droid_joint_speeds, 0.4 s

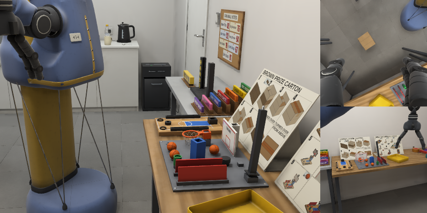R joints -5 120 1 94 -83 29 7, 566 -778 322, 0 0 -100, 0 100 0, 152, tips 0 -92 177, 15 90 178, -15 90 178. Torso joints 605. Base. Camera 1333 -1357 534, -45 84 -31, 88 47 2

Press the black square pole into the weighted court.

[0.02, 0.00, 0.00, 0.02, -0.01, 0.00, 0.01, 0.00, 0.000, 0.000, 0.000, 0.000, 0.000, 0.000, 0.000, 0.000, 0.000, 0.000, 0.199, -0.129, -0.095]
